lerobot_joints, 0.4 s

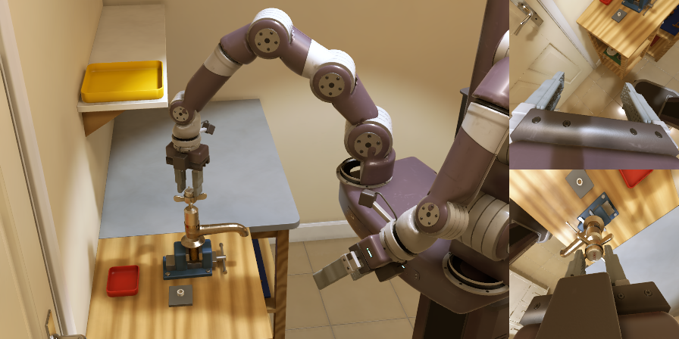R joints 34 34 12 95 0 39 -77, 410 -429 1036, 0 0 -100, 68 -73 0, 34. L joints 14 -17 22 147 84 36 13, 321 118 1150, 46 -49 -74, -89 -29 -36, 94. Torso joints 806. Base. Camera 809 804 1871, -36 -77 -52, -91 42 0
{"right_j1.pos": 34.4, "right_j2.pos": 33.8, "right_j3.pos": 11.6, "right_j4.pos": 95.4, "right_j5.pos": -0.2, "right_j6.pos": 39.1, "right_j7.pos": -77.2, "right_grip.pos": 37, "left_j1.pos": 13.8, "left_j2.pos": -17.0, "left_j3.pos": 21.6, "left_j4.pos": 146.6, "left_j5.pos": 83.6, "left_j6.pos": 36.0, "left_j7.pos": 12.7, "left_grip.pos": 100, "t1.pos": 806.2, "forward.pos": 0.0, "left.pos": 0.0, "turn_left.pos": 0.0}

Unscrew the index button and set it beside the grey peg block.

{"right_j1.pos": 34.5, "right_j2.pos": 35.7, "right_j3.pos": 8.8, "right_j4.pos": 97.0, "right_j5.pos": -0.1, "right_j6.pos": 38.6, "right_j7.pos": -26.6, "right_grip.pos": 37, "left_j1.pos": 13.8, "left_j2.pos": -18.9, "left_j3.pos": 25.2, "left_j4.pos": 144.8, "left_j5.pos": 83.3, "left_j6.pos": 36.0, "left_j7.pos": 12.9, "left_grip.pos": 100, "t1.pos": 808.9, "forward.pos": -0.2, "left.pos": -0.1, "turn_left.pos": 0.0}
